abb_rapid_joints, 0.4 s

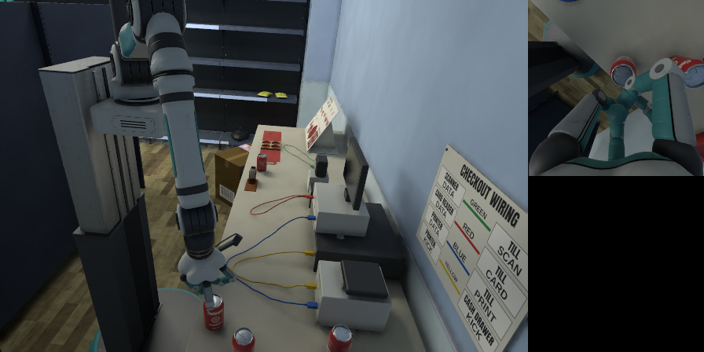R joints 55 59 100 10 29 35, 348 -379 135, 0 16 -99, -18 -97 -15, 36, tips 0 16 121, 19 -10 106, 23 31 147, 14 -17 88, -37 -12 146. Torso joints 981. Base. Camera 511 -938 760, -5 88 -46, 99 9 5
MoveAbsJ [55.4,59.1,99.6,10.3,29.1,35.4], vmax, fine, tool0;
g_MoveTo 35.7;
Set_thumb [0.0,16.5,121.2];
Set_index [18.9,-10.2,106.2];
Set_middle [23.0,31.4,146.5];
Set_ring [13.8,-17.4,88.1];
Set_little [-37.0,-11.7,146.4];
Set_torso [981.2];
Set_base [0.0,0.0,0.0];

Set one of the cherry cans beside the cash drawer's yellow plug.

MoveAbsJ [60.0,64.5,89.4,18.9,44.9,13.5], vmax, fine, tool0;
g_MoveTo 37.0;
Set_thumb [0.0,19.4,117.9];
Set_index [18.9,-10.2,105.4];
Set_middle [23.1,31.4,146.6];
Set_ring [12.7,-17.4,92.7];
Set_little [-36.9,-11.5,145.9];
Set_base [0.1,0.0,0.0];
